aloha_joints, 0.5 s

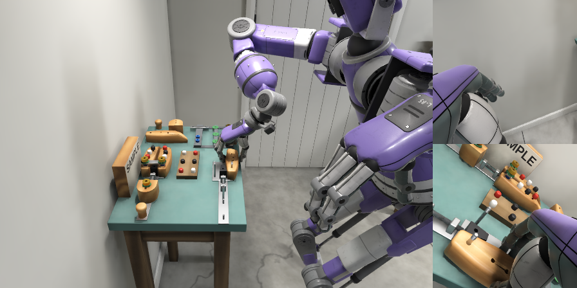R joints 127 29 -124 138 -141 88 -57, 394 -84 35, -1 -7 -100, 100 -10 0, 36, tips 15 21 124, 24 72 125, 6 73 125, -10 43 56. L joints 129 119 -52 128 102 -93 21, 269 441 332, 0 0 -100, -98 -18 0, 96, tips 15 12 123, 21 -106 124, 4 -106 125, -13 -107 122. Torso joints 364. Base. Camera 438 709 573, 1 -85 -52, -100 -1 0
[2.255, 2.085, -0.915, 2.232, 1.786, -1.619, 0.367, 1.00, 0.015, 0.012, 0.123, 0.021, -0.106, 0.124, 0.004, -0.106, 0.125, -0.013, -0.107, 0.122, 2.223, 0.510, -2.173, 2.413, -2.464, 1.538, -0.988, 0.38, 0.015, 0.021, 0.124, 0.024, 0.072, 0.125, 0.006, 0.073, 0.125, -0.010, 0.043, 0.056, 0.364, 0.000, 0.000, 0.000]

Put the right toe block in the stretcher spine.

[2.255, 2.085, -0.915, 2.232, 1.786, -1.619, 0.367, 1.00, 0.015, 0.012, 0.123, 0.021, -0.106, 0.124, 0.004, -0.106, 0.125, -0.013, -0.107, 0.122, 2.223, 0.508, -2.173, 2.412, -2.462, 1.539, -0.989, 0.53, 0.015, 0.013, 0.124, 0.024, 0.079, 0.125, 0.006, 0.079, 0.125, -0.010, 0.041, 0.061, 0.364, 0.000, 0.000, 0.000]
